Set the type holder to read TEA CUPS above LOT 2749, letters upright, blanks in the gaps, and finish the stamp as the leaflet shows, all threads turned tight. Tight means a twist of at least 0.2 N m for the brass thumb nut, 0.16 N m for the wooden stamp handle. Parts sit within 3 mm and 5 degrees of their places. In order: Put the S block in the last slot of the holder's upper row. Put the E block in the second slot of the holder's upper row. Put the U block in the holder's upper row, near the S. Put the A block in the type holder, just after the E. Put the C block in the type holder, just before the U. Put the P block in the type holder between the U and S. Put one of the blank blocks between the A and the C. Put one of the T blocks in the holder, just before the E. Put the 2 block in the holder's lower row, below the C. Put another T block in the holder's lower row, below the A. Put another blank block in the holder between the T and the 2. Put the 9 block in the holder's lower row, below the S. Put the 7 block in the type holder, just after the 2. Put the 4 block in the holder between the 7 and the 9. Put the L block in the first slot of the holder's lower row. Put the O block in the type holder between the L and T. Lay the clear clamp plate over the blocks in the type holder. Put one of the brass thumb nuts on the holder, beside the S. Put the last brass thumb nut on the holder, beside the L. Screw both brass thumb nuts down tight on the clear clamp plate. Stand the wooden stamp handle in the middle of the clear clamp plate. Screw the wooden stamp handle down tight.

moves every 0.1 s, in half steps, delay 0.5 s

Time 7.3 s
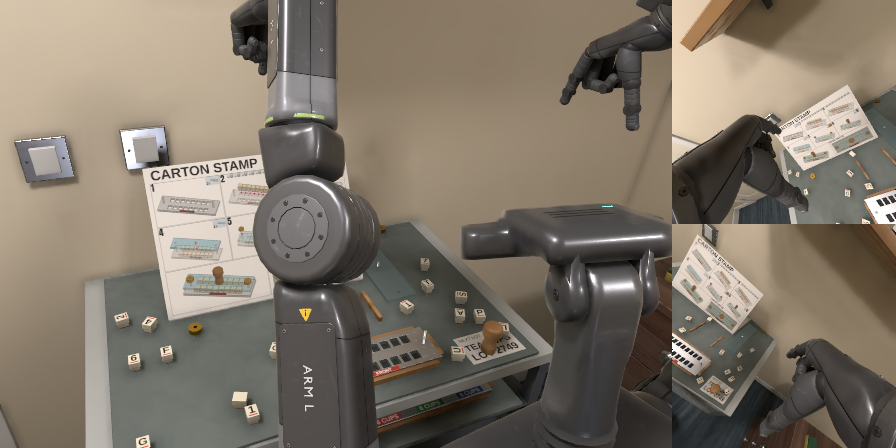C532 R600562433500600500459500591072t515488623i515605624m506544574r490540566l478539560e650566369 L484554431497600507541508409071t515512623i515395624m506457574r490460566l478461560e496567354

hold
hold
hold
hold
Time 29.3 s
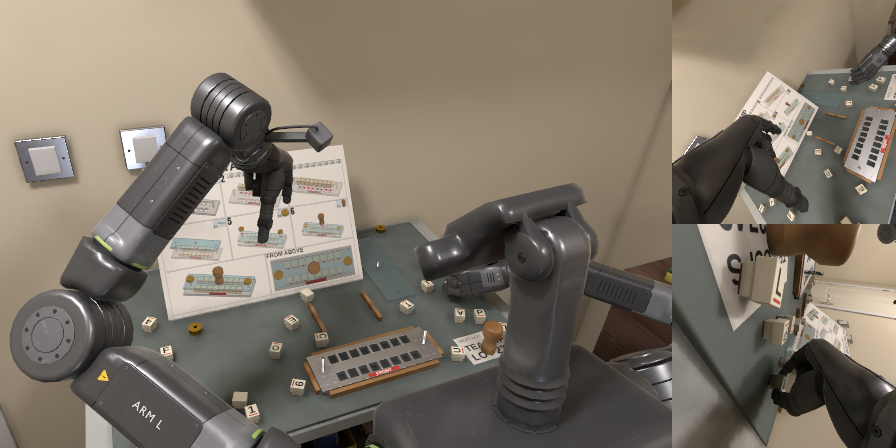C532 R568675473467557576408500460011t515528624i516563625m507545563r490542556l478542551e668645404 L479603419500600500478500402071t515512623i515395624m506457574r490460566l478461560e429606356

Rl500499504
Ri499503500m500500506l501498504
Rm500500506r500500502l500501504
Rm500500502r500500502l501499504
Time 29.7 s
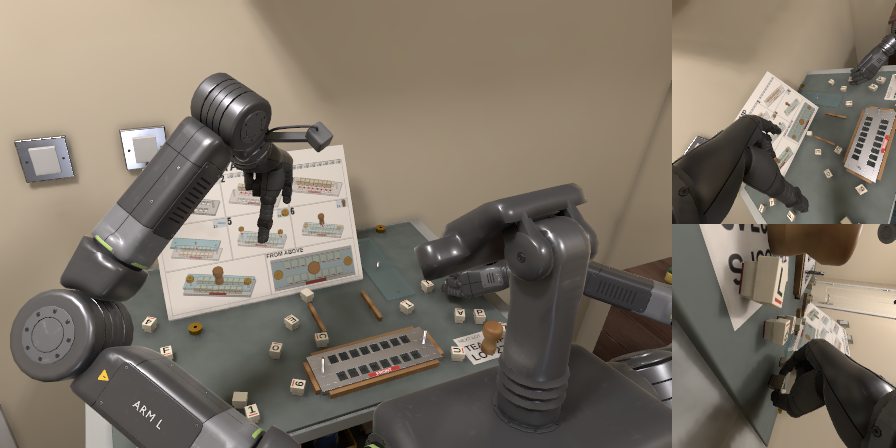C532 R568676473467557575408500460014t515526624i516565625m507545563r490542556l478542551e668645404 L478603419500600500478500402071t515512623i515395624m506457574r490460566l478461560e429606356

Rm500500502r500500502l501500504
Rm500500502r500500502
R499494497r500500502
R499486497
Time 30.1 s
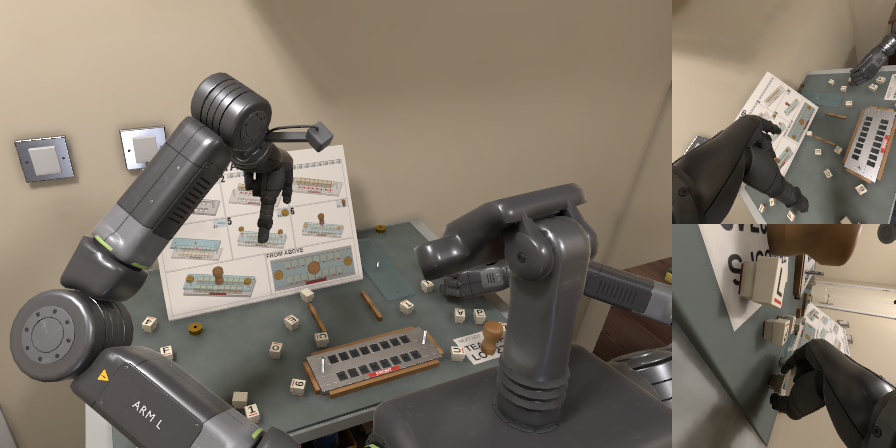C532 R568675473467557576408500460020t515522624i515571625m507544570r490541562l478540555e668645404 L479603419500600500478500402071t515512623i515395624m506457574r490460566l478461560e429606356

R499474497r500500501
R499464497
R501462498
R501468498
R499478497
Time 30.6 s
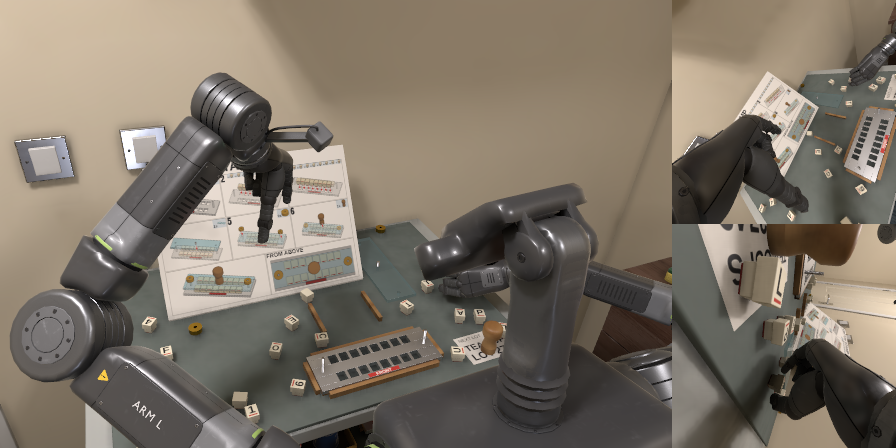C532 R568675473467557576408500460021t515522624i515572625m507543574r490540565l479539560e668645404 L479603419500600500478500402071t515512623i515395624m506457574r490460566l478461560e429606356

hold
hold
hold
R499486497t500501500i500499500
